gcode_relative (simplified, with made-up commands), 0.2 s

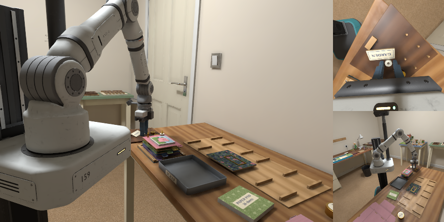R 51 534 20, 0 0 -100, 2 100 0, 25. Base. Camera 477 -403 363, -31 93 -22, 94 32 4

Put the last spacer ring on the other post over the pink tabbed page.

G91 G1 X0.0 Y0.0 Z0.0 A0.0 B0.0 C0.0 S11.3
